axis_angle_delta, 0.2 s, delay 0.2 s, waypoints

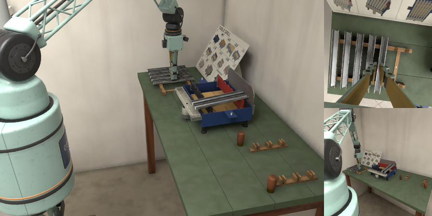R 669 680 58, -1 0 -100, 3 -100 0, 11. Base. Camera 337 -987 795, 13 86 -49, 99 -17 -3

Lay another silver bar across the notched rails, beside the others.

position: 0.0 0.0 -1.1; rotation: 0.70 -0.71 -0.02 0.3
base: 0.0 0.0 0.0
